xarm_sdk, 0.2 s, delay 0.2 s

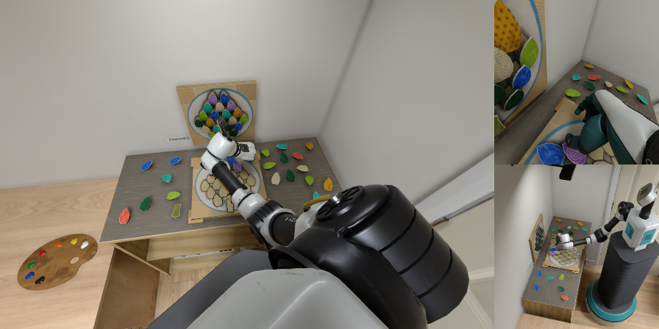R 500 -409 79, 35 -12 -93, -41 -91 -3, 26, tips 15 19 124, 15 75 125, 6 44 74, -10 40 65, -21 39 59. Base. Head -40 52. Camera 49 -52 746, 47 -40 -79, -64 -77 0
arm.set_servo_cartesian([499.5, -408.9, 78.6, -178.0, -21.8, -24.8])
arm.set_gripper_position(227)
arm.move_thumb(14.7, 18.7, 124.1)
arm.move_index(15.1, 74.9, 125.2)
arm.move_middle(6.4, 43.7, 73.6)
arm.move_ring(-10.1, 40.2, 65.3)
arm.move_little(-21.2, 39.0, 58.9)
base.move(0.0, 0.0, 0.0)
head.move(-40.1, 51.9)

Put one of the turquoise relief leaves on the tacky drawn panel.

arm.set_servo_cartesian([481.1, -509.4, 79.3, -178.4, -21.9, 4.6])
arm.set_gripper_position(232)
arm.move_thumb(14.9, 18.7, 124.2)
arm.move_index(15.0, 75.3, 125.1)
arm.move_middle(6.4, 43.2, 73.1)
arm.move_ring(-10.1, 40.2, 65.7)
arm.move_little(-21.2, 39.2, 59.2)
base.move(-0.1, 0.1, 0.0)
head.move(-40.0, 51.9)
